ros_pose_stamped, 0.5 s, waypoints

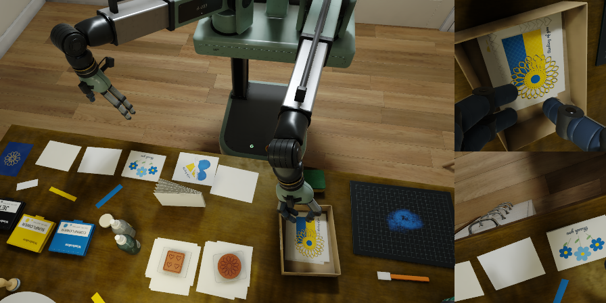R 530 -455 945, 0 0 -100, 26 97 0, 126, tips 0 -75 146, 12 74 147, -12 74 147. L 753 155 862, 23 31 -92, 12 93 34, 21, tips 0 19 146, 12 -19 147, -12 -18 147. Camera 1015 46 1642, -48 -14 -87, -19 98 -5
right_pose: {position: {x: 0.5296, y: -0.4554, z: 0.9445}, orientation: {x: 0.130, y: 0.992, z: 0.000, w: 0.001}}
right_gripper: {position: 0.1261}
right_thumb: {thumb_x: 0.0000, thumb_y: -0.0749, thumb_z: 0.1456}
right_index: {index_x: 0.0115, index_y: 0.0736, index_z: 0.1467}
right_middle: {middle_x: -0.0115, middle_y: 0.0736, middle_z: 0.1467}
left_pose: {position: {x: 0.7530, y: 0.1554, z: 0.8616}, orientation: {x: 0.079, y: 0.977, z: 0.168, w: 0.104}}
left_gripper: {position: 0.0209}
left_thumb: {thumb_x: 0.0000, thumb_y: 0.0194, thumb_z: 0.1457}
left_index: {index_x: 0.0115, index_y: -0.0186, index_z: 0.1469}
left_middle: {middle_x: -0.0115, middle_y: -0.0185, middle_z: 0.1469}

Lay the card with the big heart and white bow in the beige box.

right_pose: {position: {x: 0.5293, y: -0.4557, z: 0.9445}, orientation: {x: 0.130, y: 0.992, z: 0.001, w: -0.002}}
left_pose: {position: {x: 0.7534, y: 0.1533, z: 0.8676}, orientation: {x: 0.065, y: 0.978, z: 0.167, w: 0.106}}
left_gripper: {position: 0.0252}
left_thumb: {thumb_x: 0.0000, thumb_y: 0.0248, thumb_z: 0.1456}
left_index: {index_x: 0.0115, index_y: -0.0241, index_z: 0.1469}
left_middle: {middle_x: -0.0115, middle_y: -0.0239, middle_z: 0.1469}
